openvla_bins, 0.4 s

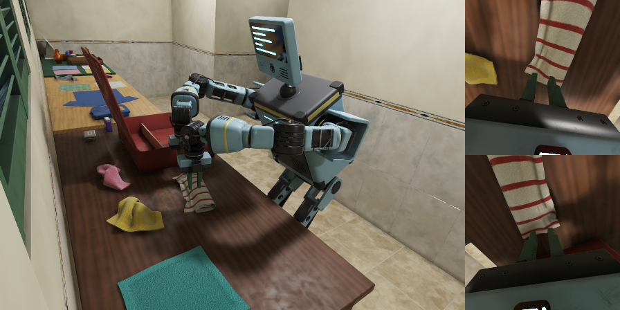R -208 29 1165, -5 89 46, -93 12 -35, 22. L -139 111 1009, -5 89 45, 93 -11 34, 22. Base. Camera 654, 6 -89 -45

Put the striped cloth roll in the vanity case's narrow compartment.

143 124 134 128 128 128 52 144 126 132 127 129 127 52 128 128 128
